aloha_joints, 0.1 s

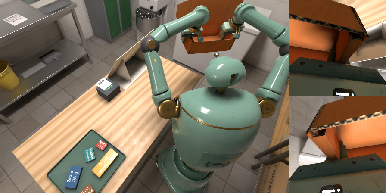R joints 152 29 -100 84 148 -114 84, 576 -145 324, 37 1 -93, -14 99 -4, 13. L joints 155 21 -98 86 153 -121 112, 541 104 329, 38 10 -92, -14 99 5, 13. Torso joints 165. Base. Camera -305 358 911, 59 0 -81, 0 -100 0
[2.709, 0.372, -1.719, 1.510, 2.662, -2.114, 1.952, 0.11, 2.660, 0.499, -1.739, 1.468, 2.587, -1.994, 1.467, 0.11, 0.165, 0.000, 0.000, 0.000]

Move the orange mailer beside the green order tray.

[2.709, 0.370, -1.716, 1.507, 2.664, -2.111, 1.952, 0.08, 2.665, 0.491, -1.748, 1.467, 2.587, -1.997, 1.483, 0.08, 0.165, 0.004, -0.011, 0.017]
